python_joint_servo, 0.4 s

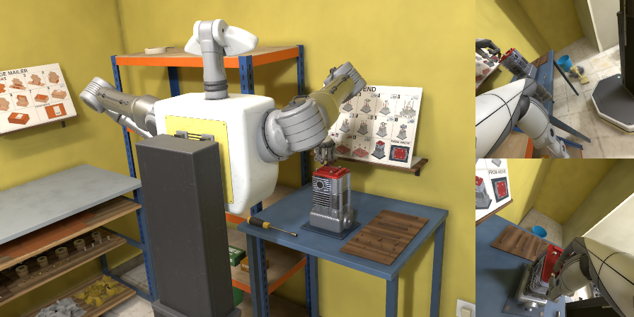R joints 100 14 -110 55 -72 101 -20, 615 -7 240, 0 1 -100, -29 -96 -1, 5, tips 17 35 122, 18 67 124, 7 47 80, -11 43 71. L joints 17 102 -67 141 80 -16 -35, 311 360 116, 0 0 -100, -30 95 0, 74, tips 9 10 133, 16 -112 134, 6 -47 81, -11 -43 72. Torso joints 875. Base. Camera -827 -788 817, 73 61 -31, 62 -78 -8
right.servo_j([1.754, 0.241, -1.911, 0.957, -1.248, 1.754, -0.351])
right.gripper.move(0.005)
right.move_thumb(0.017, 0.035, 0.122)
right.move_index(0.018, 0.067, 0.124)
right.move_middle(0.007, 0.047, 0.080)
right.move_ring(-0.011, 0.043, 0.071)
left.servo_j([0.296, 1.778, -1.174, 2.463, 1.397, -0.274, -0.619])
left.gripper.move(0.074)
left.move_thumb(0.009, 0.010, 0.133)
left.move_index(0.016, -0.112, 0.134)
left.move_middle(0.006, -0.047, 0.081)
left.move_ring(-0.011, -0.043, 0.072)
torso.move(0.875)
base.move(0.000, 0.000, 0.000)

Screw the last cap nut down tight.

right.servo_j([1.864, 0.354, -1.930, 1.374, -1.600, 1.454, -0.776])
right.gripper.move(0.006)
right.move_thumb(0.017, 0.036, 0.122)
right.move_ring(-0.011, 0.044, 0.071)
left.move_index(0.017, -0.113, 0.134)
